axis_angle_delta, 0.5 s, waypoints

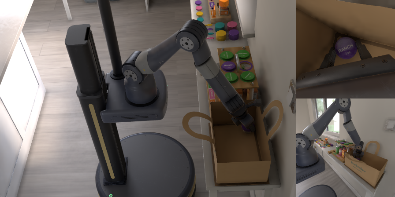R 532 -158 42, 36 21 -91, 50 -87 -1, 55. Base. Camera 257 -1338 1468, -9 69 -72, 99 2 -11

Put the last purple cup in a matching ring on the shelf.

position: 0.1 0.0 0.8; gripper: 4.6
